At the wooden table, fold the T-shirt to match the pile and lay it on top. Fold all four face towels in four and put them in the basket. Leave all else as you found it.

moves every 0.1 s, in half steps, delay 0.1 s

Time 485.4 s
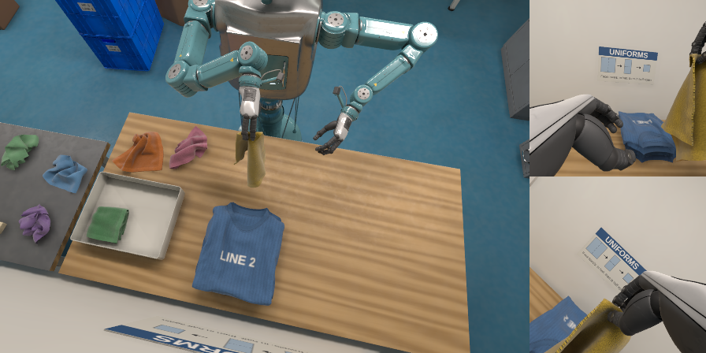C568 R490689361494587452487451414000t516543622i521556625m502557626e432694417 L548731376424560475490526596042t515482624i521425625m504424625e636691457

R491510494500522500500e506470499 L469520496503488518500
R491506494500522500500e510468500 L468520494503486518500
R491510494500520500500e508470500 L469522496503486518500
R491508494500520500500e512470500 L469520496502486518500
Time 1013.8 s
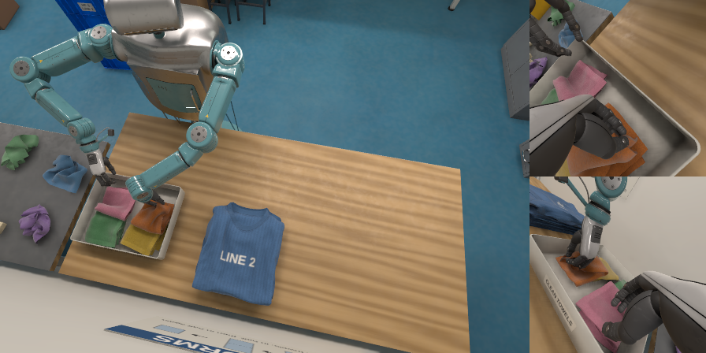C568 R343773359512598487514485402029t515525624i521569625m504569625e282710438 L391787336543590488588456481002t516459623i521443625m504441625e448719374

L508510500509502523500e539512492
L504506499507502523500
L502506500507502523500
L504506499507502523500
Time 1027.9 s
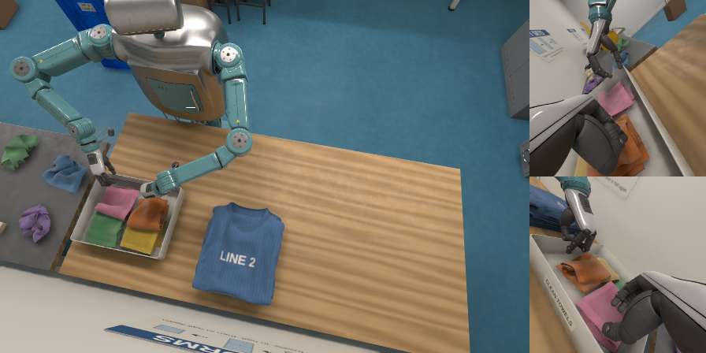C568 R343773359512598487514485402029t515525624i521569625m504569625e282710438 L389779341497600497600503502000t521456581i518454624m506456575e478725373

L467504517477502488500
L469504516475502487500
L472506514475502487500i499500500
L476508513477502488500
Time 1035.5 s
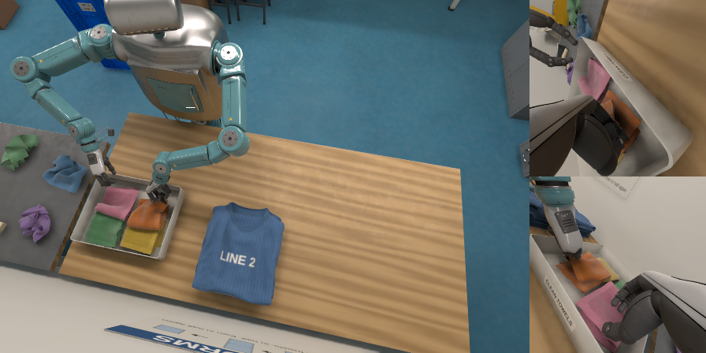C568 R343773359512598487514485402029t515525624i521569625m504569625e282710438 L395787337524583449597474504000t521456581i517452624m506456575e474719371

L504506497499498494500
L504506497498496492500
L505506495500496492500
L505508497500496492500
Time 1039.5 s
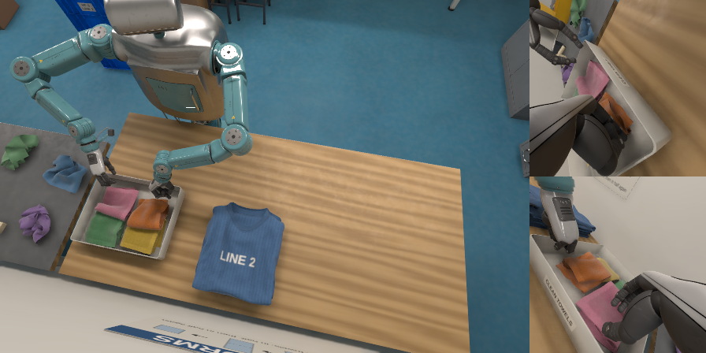C568 R343773359512598487514485402029t515525624i521569625m504569625e282710438 L400784341528589463596471503000t521456581i517452624m506456575e477716371

L493490497513502506500
L495492495511500506500
L495496497509500504500
L495496497507500503500
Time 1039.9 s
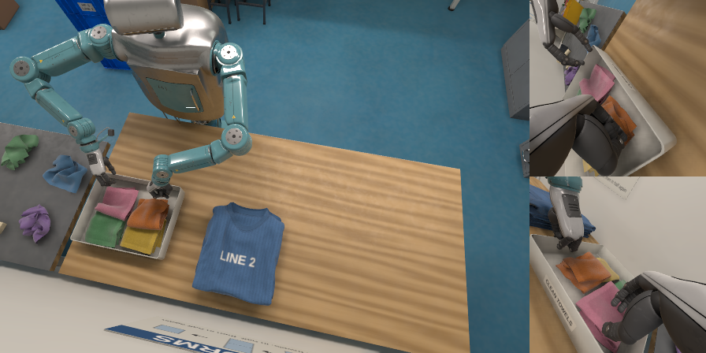C568 R343773359512598487514485402029t515525624i521569625m504569625e282710438 L398782341524593472597475500000t521456581i517452624m506456575e477715370

hold
L500500500
hold
hold
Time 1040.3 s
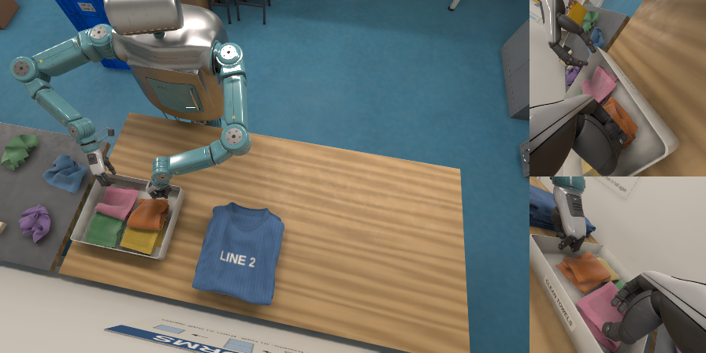C568 R343773359512598487514485402029t515525624i521569625m504569625e282710438 L398781340523594474597476499000t521456581i517452624m506456575e477716370

hold
R501494504t500498500i500502500m500502500 L502488502503496504500
R502486508t500497500i500503500 L506476501505492507500e516484499
R502478512500500502500t500494500i500506500m500506500 L513462504508488511500
R505472515t500497500i500502500m501502500 L516454507509484513500
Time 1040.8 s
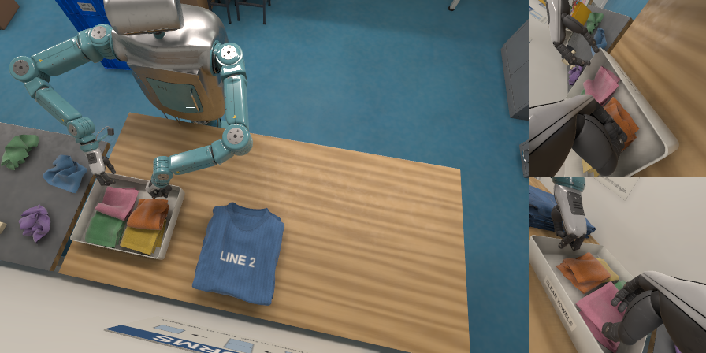C568 R343771360512598486514485402032t515524624i521571625m504571625e282709439 L398779341522595477598478502000t521456581i517452624m506456575e478714370

R505472517500500502500t500493500i500506500m501507500 L518452509509482513500
R504474520t500498500i500502500m500502500 L521458512511482512500
R504478520501500504500t500493500i500507500m500507500 L524464516509480513500
R504478520499500504500t500498500i500502500m500501500 L526468517505478513500
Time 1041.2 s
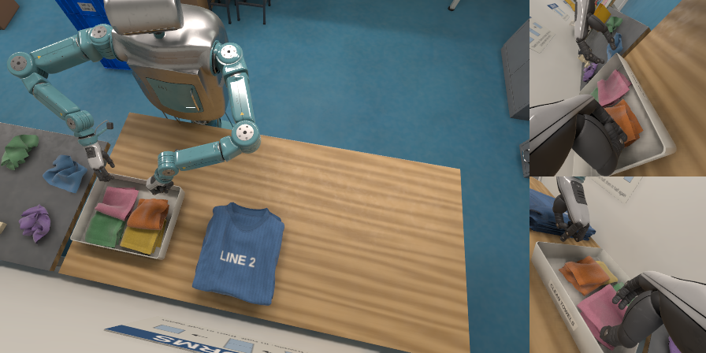C568 R344766363511599487514485402044t515518624i521576625m504577625e281707441 L402770343515598485598487513000t521456581i517452624m506456575e487711371

R506480519499500504500t500493500i500506500m500506500 L527470521503476514500
R506480521t500498500i500501500m500501500 L528470527502476512500
R506482521501500504500t500493500i500506500m500507500 L531472531504476511500
R506482521t500498500i500502500m500502500 L535474532504476511500
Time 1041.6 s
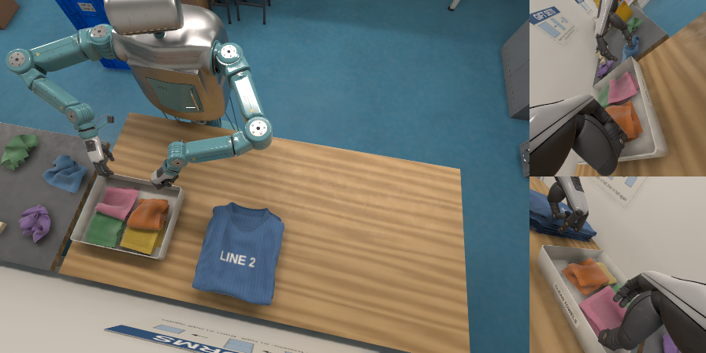C568 R345761368508599486515485402053t515513624i521581626m504581625e280705443 L407763348508599490596496529000t521456581i517452624m506456575e497710374

R507484523499500504500t500493500i500507500m500507500 L538478537502478512500
R509484523t500498500i500502500m500501500 L539480541502478512500
R509486523501500504500t500493500i500507500m500507500 L540482545504476511500
R509488523501500504500t501498500i500502500m500502500 L541484545504476509500e551496533
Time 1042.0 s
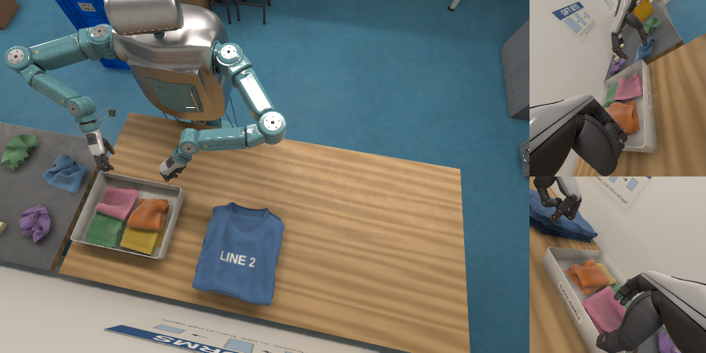C568 R346757372505599485515485402064t515508624i521586626m504586625e280704445 L414758356500600492589504545000t521456581i517452624m506456575e508710380

R508490521t501493500i500507500m500507500 L539488543502478510500e547494533
R506492519498500502500t500498500i500502500m500502500 L536492540502482508500
R505494515t500493500i500507500m500507500 L529496533503486505500
R504496509500500502500t500489500i500510500m500511500 L519498523503492504500
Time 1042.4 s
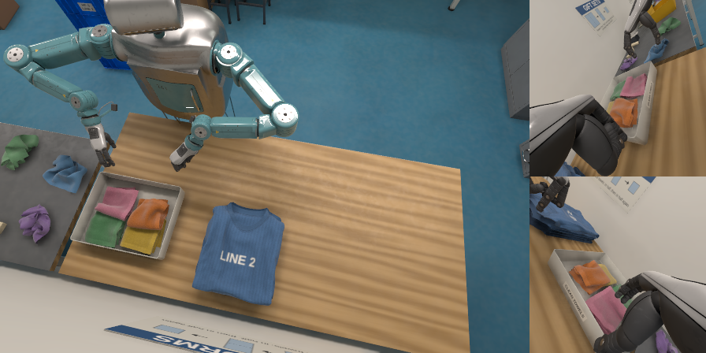C568 R348755377503599485515485402074t515502624i522592626m504592625e279704446 L423755365494600493580509559000t521456581i517452624m506456575e518709387

Rt500486499i499510500m500514500 L508498511500496502500
R500500502i500509498 L503500504
hold
Ri500504499
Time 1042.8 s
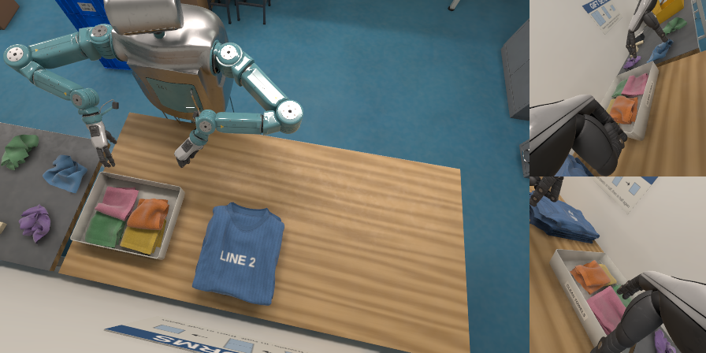C568 R348755378502599485515485402096t515490624i521602625m504605626e279703446 L425755368492599493578510562000t521456581i517452624m506456575e521710390

hold
L500500500
Li500499500
Lt500499508i499491503m500500504
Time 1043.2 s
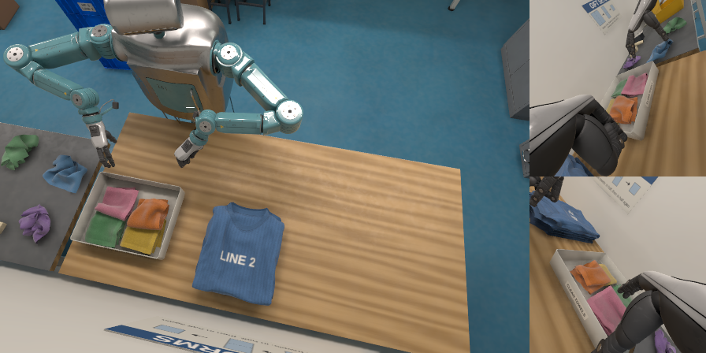C568 R348755378502599485515485402096t515488623i521606624m504606626e279703446 L425755368492599494578510562000t521456581i517452624m506456575e521710390

Lt498508529i499474505m499498520
Lt495532543i501453503m498477542
Lt495551535i502455500m498445545
Lt497546516i505465495m499447530
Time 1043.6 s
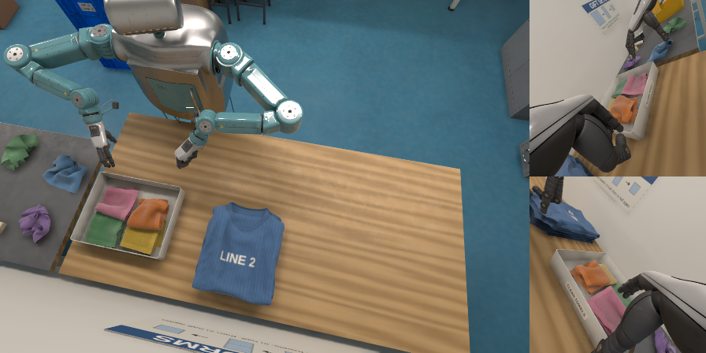C568 R348755378502599485515485402096t515488623i521606624m504606626e279703446 L425755368492599494578510562021t518471617i517421629m505448606e521710390

Lt499530501i504481496m500463510
Lt499513497m500482500
Lm500490499
hold
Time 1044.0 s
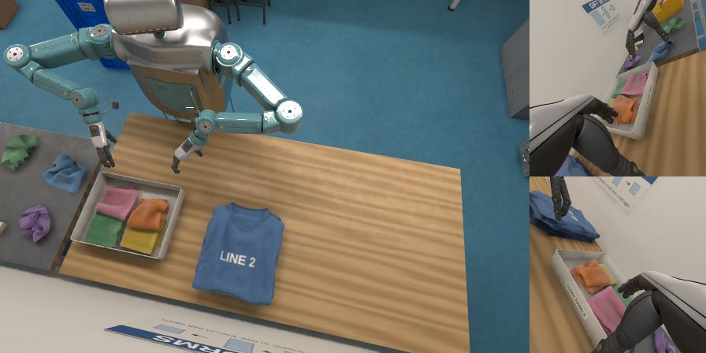C568 R348755378502599485515485402096t515488623i521606624m504606626e279703446 L425755368492599494578510562096t515510623i521395625m504398626e521710390

Lt500501500m500497500
hold
R500492500e501502504 L500492500e501506504
R500476500e502504508 L500476502e500506510
R500460502e505500513 L500460502e499498515
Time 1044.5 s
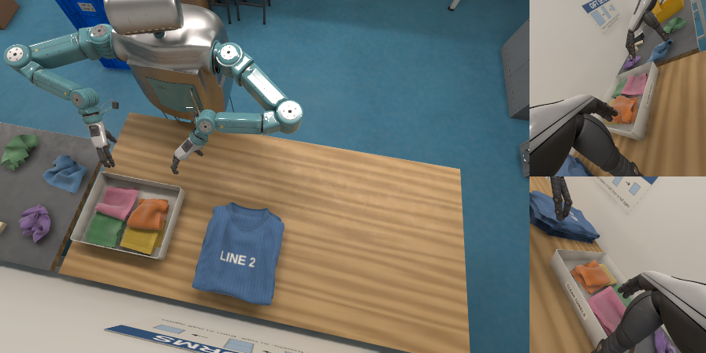C568 R348754378502599485516485402096t515488623i521606624m504606626e279704446 L425754368492599494578510562096t515512623i521394624m504393625e521710390

R500448502e507492513 L500448502e497488515
R500442500e506484511 L500442500e494482513
R500448500e508482509 L500448500e496478513
R500454500e508482509 L500456498e496476513
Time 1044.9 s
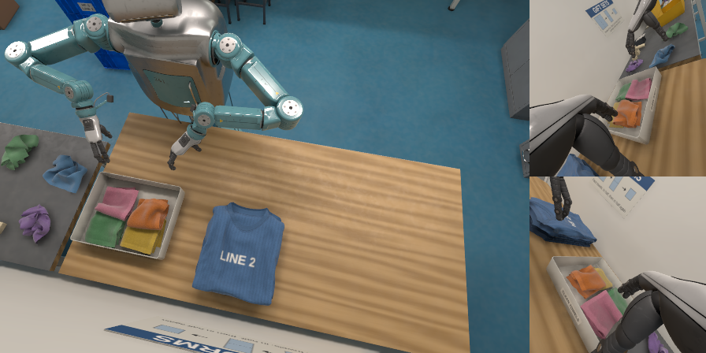C568 R348743379502599485515485402096t515488623i521606624m504606626e280702449 L425743369492599494578510562096t515512623i521394624m504393625e520708393

R500456500e508482509 L500458498e494478513
R500460500e510484508 L500460500e494482513
R500472498e510492508 L500470500e495486515
R500488498e509508506 Le494502511
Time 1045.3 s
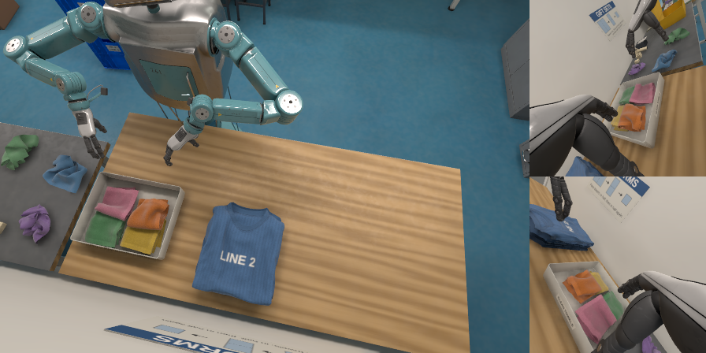C568 R348734379502599485515485402096t515488623i521606624m504606626e282698450 L425734368492600494578510562096t515512623i521394624m504393625e519703395

Re507514503
hold
hold
hold
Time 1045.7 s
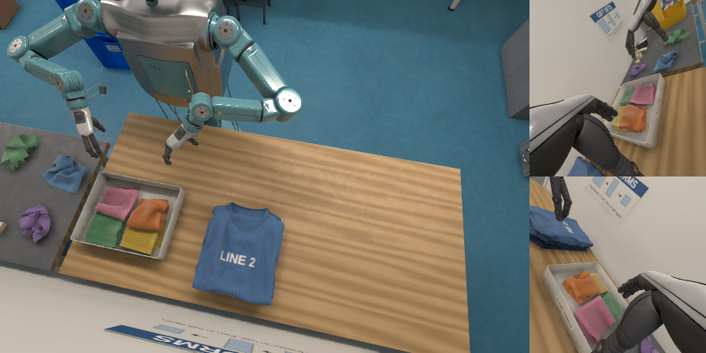C568 R348733378502599485515485402096t515488623i521606624m504606626e284700451 L425733368492600494578510562096t515512623i521394624m504393625e518703397

hold
hold
hold
hold
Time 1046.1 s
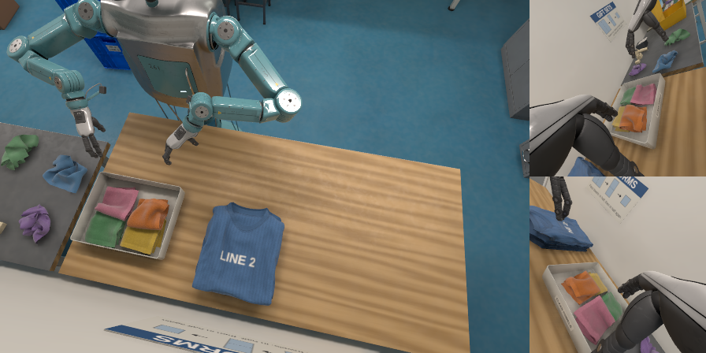C568 R348732378502599485515485402096t515488623i521606624m504606626e284700451 L425732368492599494578510562096t515512623i521394624m504393625e518703397

hold
hold
hold
hold
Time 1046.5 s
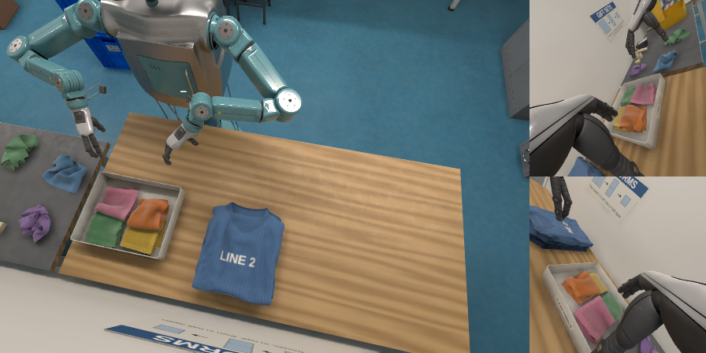C568 R348732378502599485515485402096t515488623i521606624m504606626e284699451 L425732368492599494578510562096t515512623i521394624m504393625e518703397

hold
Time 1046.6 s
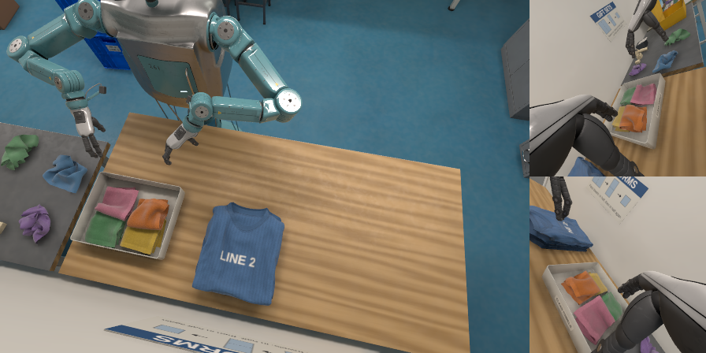C568 R348732378502599485515485402096t515488623i521606624m504606626e284699451 L425732368492599494578510562096t515512623i521394624m504393625e518703397

hold
hold
hold
hold
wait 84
done
